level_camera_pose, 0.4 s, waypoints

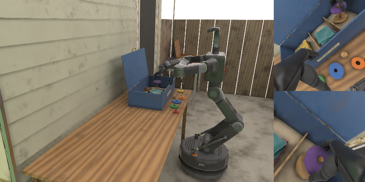R 242 671 2398, 0 100 0, -94 0 35, 96, tips 15 -5 124, 21 106 123, 4 107 125, -12 103 122, -28 102 103. L 400 590 2035, 19 98 -9, 89 -21 -42, 96, tips 15 12 123, 21 -105 124, 4 -107 125, -13 -107 122, -28 -105 102. Base. Camera 1572, 0 31 95, 100 -1 0
R561668850500600500406500535096t500500500i500500500m500500500r500500500l500500500 L600647759519598491589479458096t500500500i500500500m500500500r500500500l500500500 B500500500

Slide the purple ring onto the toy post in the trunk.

R561676849500600500406500535081t500518502i498491503m500495501r500497501 Ll500501500
